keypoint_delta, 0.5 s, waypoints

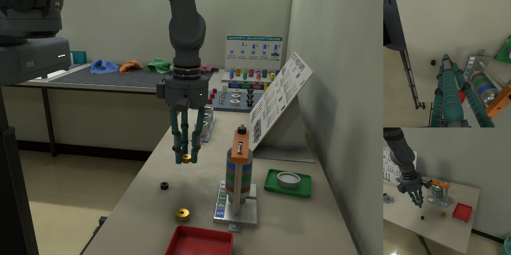R -11 353 727, -1 100 0, 78 1 62, 27. Base. Camera 429, 0 36 93, 100 -1 0

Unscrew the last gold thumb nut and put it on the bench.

R498546500506500505494500495 B500500500
